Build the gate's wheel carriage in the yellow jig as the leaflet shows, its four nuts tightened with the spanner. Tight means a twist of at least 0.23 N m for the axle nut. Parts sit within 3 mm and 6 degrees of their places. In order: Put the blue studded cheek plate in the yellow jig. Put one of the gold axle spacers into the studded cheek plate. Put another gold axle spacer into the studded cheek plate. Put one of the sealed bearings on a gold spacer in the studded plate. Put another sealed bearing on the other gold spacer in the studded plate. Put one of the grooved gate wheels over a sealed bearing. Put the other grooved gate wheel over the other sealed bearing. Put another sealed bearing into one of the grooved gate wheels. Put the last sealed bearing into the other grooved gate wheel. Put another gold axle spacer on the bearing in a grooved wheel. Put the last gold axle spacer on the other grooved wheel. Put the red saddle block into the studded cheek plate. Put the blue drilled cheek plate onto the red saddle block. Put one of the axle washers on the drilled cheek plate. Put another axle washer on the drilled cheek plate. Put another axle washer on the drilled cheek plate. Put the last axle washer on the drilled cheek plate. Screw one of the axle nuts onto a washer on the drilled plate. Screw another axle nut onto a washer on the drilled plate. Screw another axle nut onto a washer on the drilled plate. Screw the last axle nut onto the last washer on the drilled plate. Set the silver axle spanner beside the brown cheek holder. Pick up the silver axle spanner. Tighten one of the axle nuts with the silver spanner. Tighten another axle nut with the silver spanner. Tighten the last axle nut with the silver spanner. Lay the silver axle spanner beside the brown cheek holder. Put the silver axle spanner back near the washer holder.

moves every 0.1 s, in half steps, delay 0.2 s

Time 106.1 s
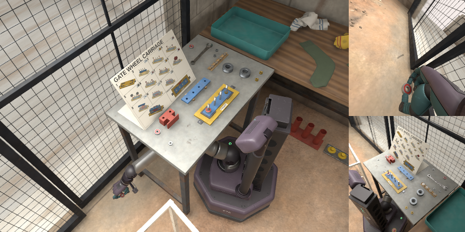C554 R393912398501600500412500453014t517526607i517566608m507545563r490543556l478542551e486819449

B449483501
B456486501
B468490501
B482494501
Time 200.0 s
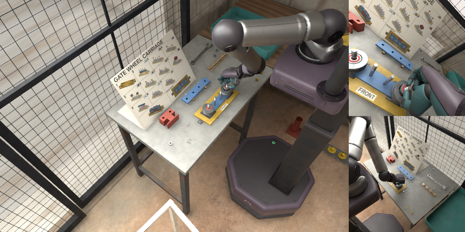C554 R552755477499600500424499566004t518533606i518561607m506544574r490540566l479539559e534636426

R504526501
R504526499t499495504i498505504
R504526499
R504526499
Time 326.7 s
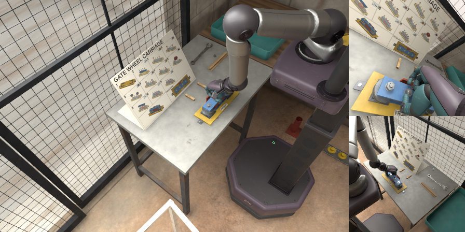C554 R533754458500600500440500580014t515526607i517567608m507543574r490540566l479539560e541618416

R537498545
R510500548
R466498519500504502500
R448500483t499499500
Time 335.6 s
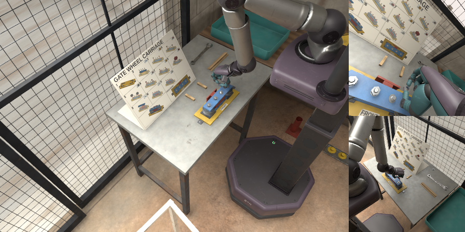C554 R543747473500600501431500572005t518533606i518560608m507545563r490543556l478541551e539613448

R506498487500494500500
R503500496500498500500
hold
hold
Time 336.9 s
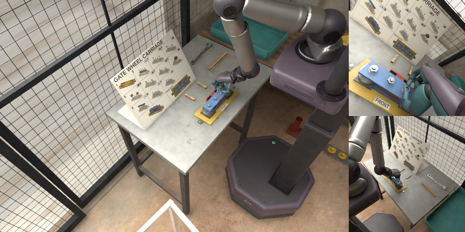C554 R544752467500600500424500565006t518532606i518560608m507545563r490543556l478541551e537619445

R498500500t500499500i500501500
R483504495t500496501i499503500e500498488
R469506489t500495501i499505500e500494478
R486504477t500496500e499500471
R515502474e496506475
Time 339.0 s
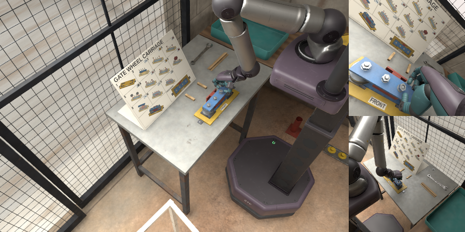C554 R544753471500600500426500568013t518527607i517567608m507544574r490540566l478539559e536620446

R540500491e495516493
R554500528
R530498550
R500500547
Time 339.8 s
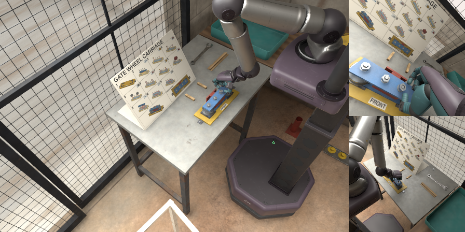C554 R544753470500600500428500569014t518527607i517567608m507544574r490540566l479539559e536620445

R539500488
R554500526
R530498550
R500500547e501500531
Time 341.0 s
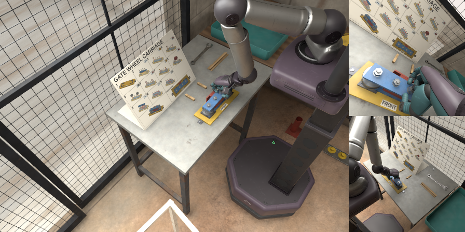C554 R543753464500600500431500572014t518527607i517567608m507544574r490540566l479539559e536620437

R465500514500504502500
R451500477500504500500
R474498453500504500500
R500498451
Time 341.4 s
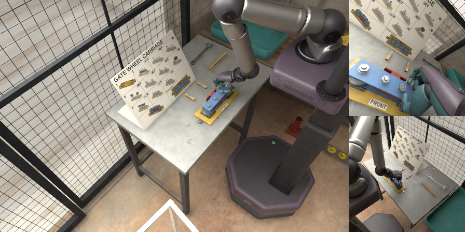C554 R545753470500600500431500573014t518527607i517567608m507544574r490540566l479539559e536620443

R537500486
R555500522e493522519
R533498546
R504498547
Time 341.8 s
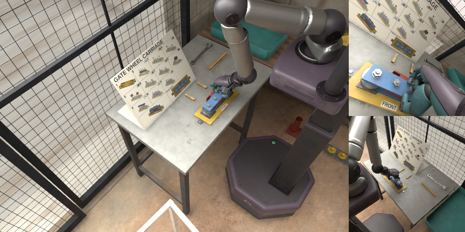C554 R542753464500600500433500574014t517527607i517567608m507544574r490540566l479539559e536619437

R465498514500502500500
R451498479500504500500
R472498453
R500498451
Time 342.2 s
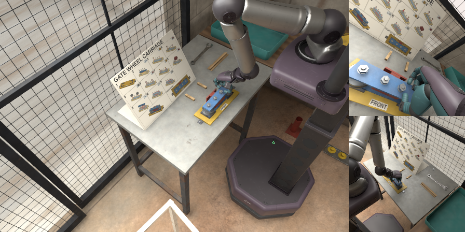C554 R544753470500600499433500574014t518527607i517567608m507544574r490540566l479539559e536620442

R537500486500502500500
R555500522
R535500547
R504500547
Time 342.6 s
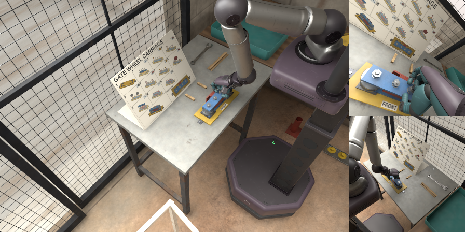C554 R543753464500600500434500575014t518527607i517567608m507544574r490540566l479539559e536619435

R465498514500502500500
R449498479502506500500e506478452
R472498453e505486436
R498498451e503500448
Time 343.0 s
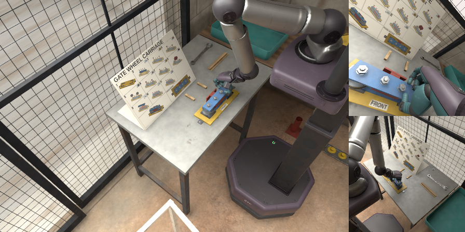C554 R544754470500600499435501576014t518527607i517567608m507544574r490540566l479539559e536620441

R537500484t502502499e498514489
R557500522e492522525
R535498547e495514544
R510498550l500500501e499504542
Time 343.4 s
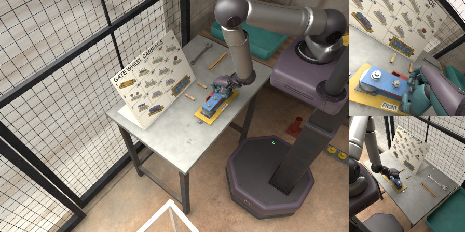C554 R543753464500600500437500577013t518527607i517567608m507544574r490540566l479539559e537619433

R490498535t500499500e502496527
Re502496513
hold
hold
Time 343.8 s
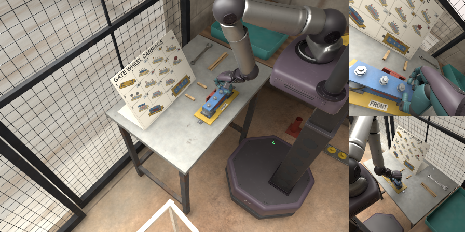C554 R545753471500600500437500577013t518528606i517567608m507544574r490540566l478539560e536621440

hold
R477500482500502500500
R460500463500504500500
R472500449
R497498449500502502500t503501500
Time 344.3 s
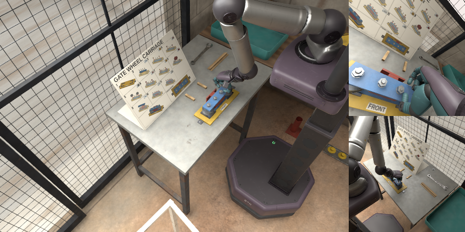C554 R544753471500600500437500578014t517527606i517567608m507544574r490540566l478539560e536620440

R536500482
R555498520e492520521
R537500545e491512539
R506500548498502500500e498502536
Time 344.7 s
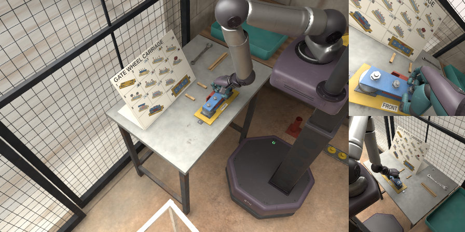C554 R542753464500600500438500579014t517527607i517567608m507544574r490540566l478539560e537619433

R467500517500504502500
R448498481500506500500
R469498454
R498498451
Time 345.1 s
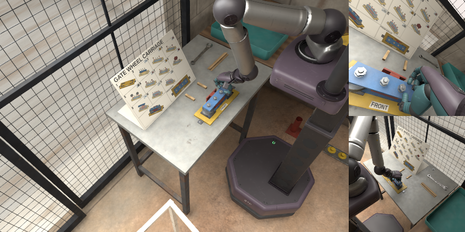C554 R544754470500600500439500579013t517527607i517567608m507544574r490540566l478539560e536620438

R538500482t502502499
R557500520
R537498545
R508498548
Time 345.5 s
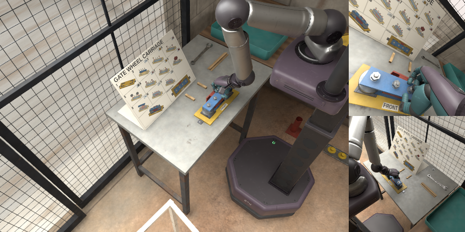C554 R543754463500600500440500580013t517527607i517567608m507544574r490540566l478539560e537619431

R466498519500504502500
R448500483
R467500456500504500500
R496498451
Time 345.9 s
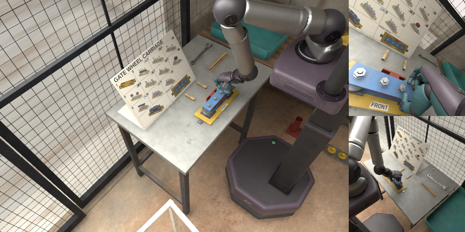C554 R545754470500600500441500581013t517528606i517567608m507544574r490540566l478539560e536620438

R536500482e498508477
R556498518
R537498543
R508500546i500497499
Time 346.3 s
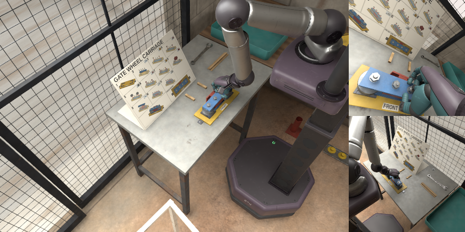C554 R542754464500600500442500582013t517527606i517567608m507544574r490540566l478539560e537619431

R466498519
R448498483
R469498456
R496498451
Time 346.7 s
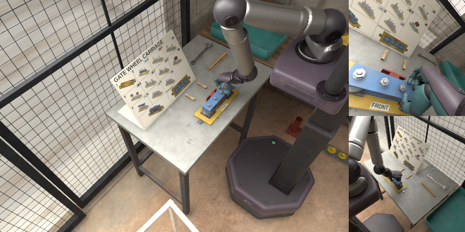C554 R546754470500600500442500582013t517528606i518567607m507544574r490540566l478539560e536620436

R538500480
R559500512
R551500525
R538500517
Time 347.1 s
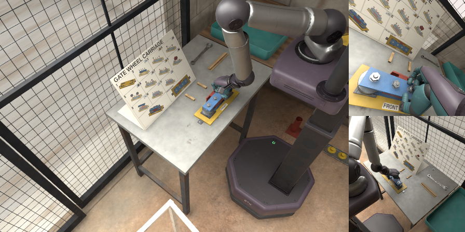C554 R542754463500600500442500582013t517527606i518566607m507544574r490540566l478539560e537619430

hold
hold
hold
hold
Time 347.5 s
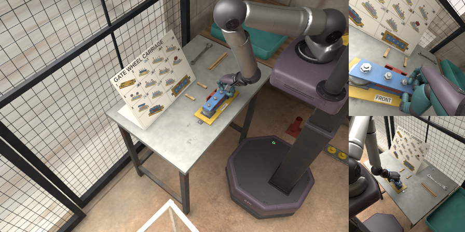C554 R549754466500600500442500582013t517528606i518566607m507544574r490540566l478539560e536621434

hold
hold
R502498502
hold
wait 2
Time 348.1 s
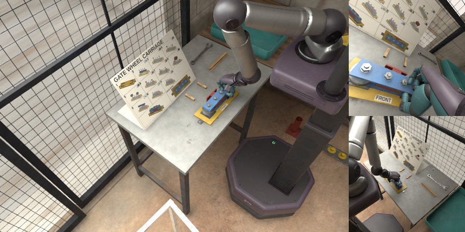C554 R549754466500600500442500582013t517528606i518566607m507544574r490540566l478539560e536621434

R503472505500498502500t500498500i500502500
R502448513498494502500
R497448532496482501500
R491468553491470503500
R489492567489462504500
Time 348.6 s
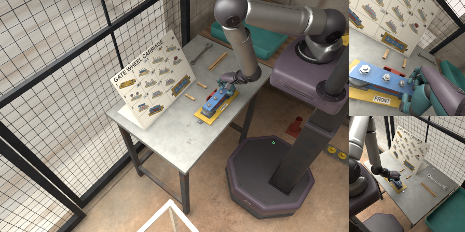C554 R548750467500600499441500581014t517526606i518568607m507544574r490540566l478539560e537617435

R489504575487458506500e509506623
R487512575487458506500e516514620
R485514577488456508500
R478514581488456508500
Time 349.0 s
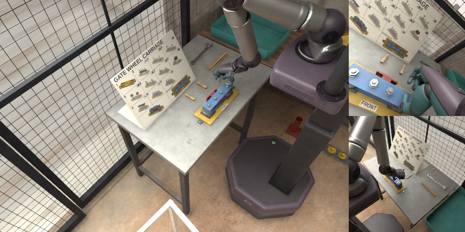C554 R546747477499600494426503568015t517526606i518568607m507544574r490540566l478539560e539614452

R473514589488456508500
R463516597488458508500
R454518604490460510500e539526594
R443518608490464509500e533532579
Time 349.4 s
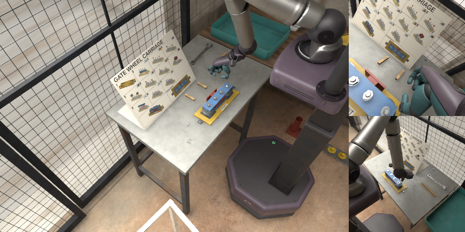C554 R542749491497599486411504546015t517526606i518568607m507544574r490540566l478539560e543616472

R433516606493470507500e524540561
R424514603495476505500e516544547
R416514597497484506500e508550534
R411514592
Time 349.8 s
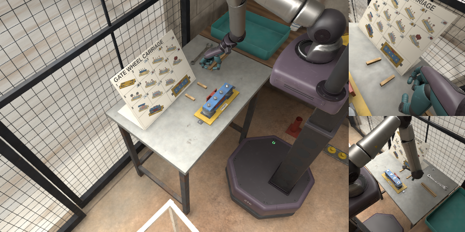C554 R532753509496598479403502526015t517526606i518568607m507544574r490540566l478539560e549621487

R408514588500496502500
R404512585
R402510585
R402510585
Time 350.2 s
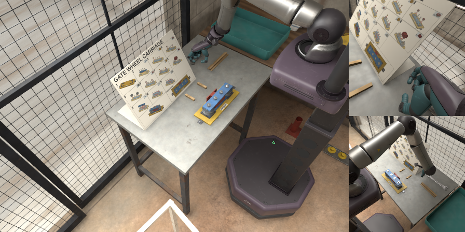C554 R517756525496597477402500518015t517526606i518568607m507544574r490540566l478539560e550630492

R404510585
R414510577
R429508561
R455504537
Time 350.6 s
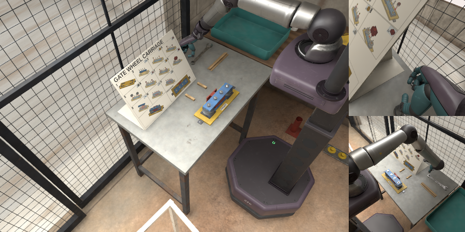C554 R500758540496597477402501518015t517526606i518568607m507544574r490540566l478539560e551643495

hold
R493498503
hold
hold
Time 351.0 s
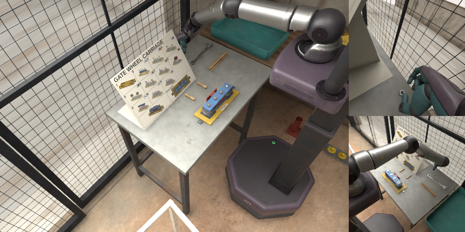C554 R490759548496597477402501518015t517526606i518568607m507544574r490540566l478539560e554656497

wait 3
R502498498
R503498496
hold
hold
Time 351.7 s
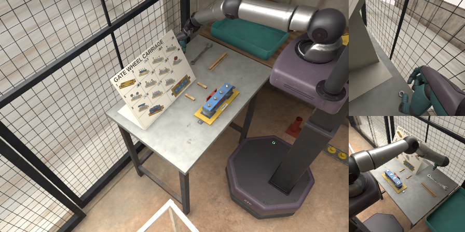C554 R490759548496597478402500518015t517526606i518568607m507544574r490540566l478539560e554656497

hold
R502522500
R502544500
R504556499
R504548499
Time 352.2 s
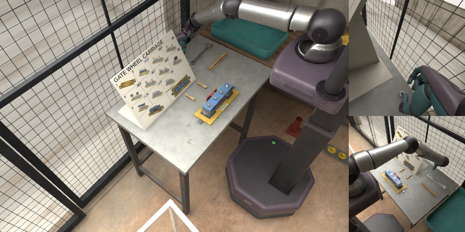C554 R489760548496597478402500518015t517526606i518568607m507544574r490540566l478539560e554656497

R504534499
R502524498t500505500i500496500
R502514500
R502508500i500496500
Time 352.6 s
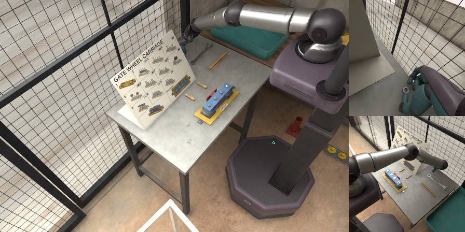C554 R490768548496597477402500518015t517526606i518568607m507544574r490540566l478539560e557666498

R502502500t500502500i500496500
Ri500496500
Rt500502500i501496500
Rt500503500i501495500
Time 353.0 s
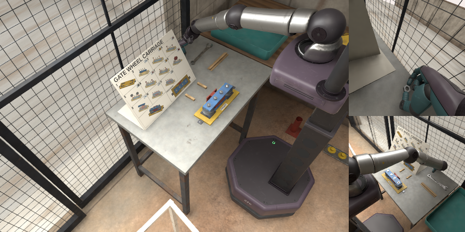C554 R490771548496597478402500518008t518531606i518563607m507544574r490540566l478539560e559669498

Rt500500499i500499500
Rt500502498i500498498m500500499r500501499l501500498
R502496498t501504498i501496497m500500497r500500497
R502490498t501505498l501500497
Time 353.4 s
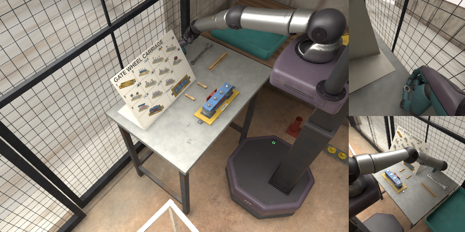C554 R490771548496597478402500518006t518531606i518560608m507544574r490540566l478539560e559669498

R509478493t500504499i501495498m500500497r500500497
R521468483t499502500i500496499m500500497r500500497l500500498
R540460466t499501500i500497499m500500497l500500498
R562460446m500500497r499501498l500500498
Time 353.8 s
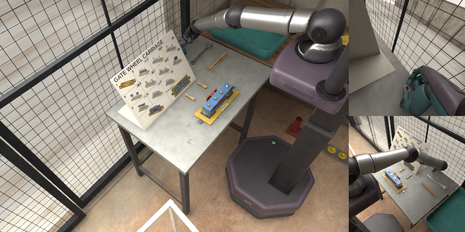C554 R490770548496597478402500518005t518532606i519561607m507544571r491540563l479539557e558667498

R579462428t500502499l500501498
R591466416i501496498m500500498r500501498
R597470409500502500500t501503498i501495498m500500498r500501498l500501498
R599472405500506500500t501504498m500501498r500501498
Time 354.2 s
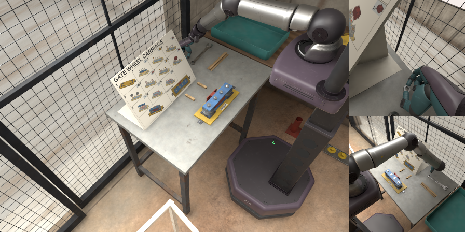C554 R499763541495597478402499519005t518532606i518561608m507544567r490540560l479540555e551649496

R597472405498508498500i501494497m500501498r500501498l500501498
R596472403498512498500t500505498m500501498
R592472402498516498500r500501498
R590474400500520500500l500500499e491448468
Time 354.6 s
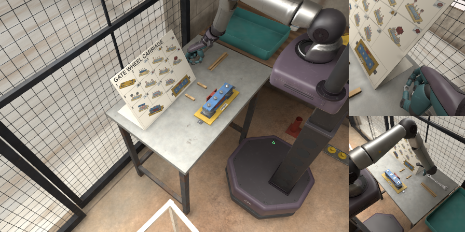C554 R515758525494598479402499522005t518532606i518560608m507545565r490542558l478541552e551631493

R587474397500526500500r499501499
R585474395500530498500
R579474392500534498500
R578474390498536500500e479482456
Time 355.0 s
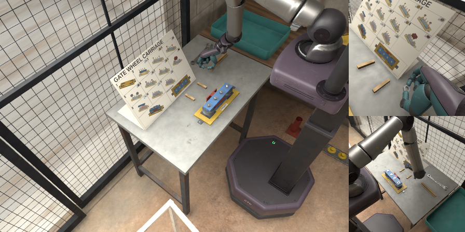C554 R530754508492598479405499533006t518532606i518560608m507545563r490542556l478542551e550621488

R575474393498538500500e476496451
R572476401498536500500e475504455
R559480417500532500500e480510464
R545486437500524500500e484512475
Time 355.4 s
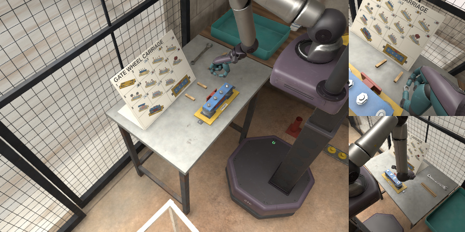C554 R543749489488597481415500552006t518532606i518560608m507545563r490543556l478542551e546618480

R529490460500516500500
R516494480t500504498
Rt500502499i501496498
Rt499501499i500497498m500499501r500500501l501500501
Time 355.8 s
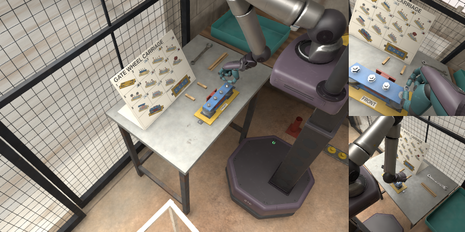C554 R551747477485597483424500565006t518532606i518560608m507545563r490543556l478542551e543619475

Rm500499502r500499502l501499502
Rm500499503r500499503
R504502501
R504514501
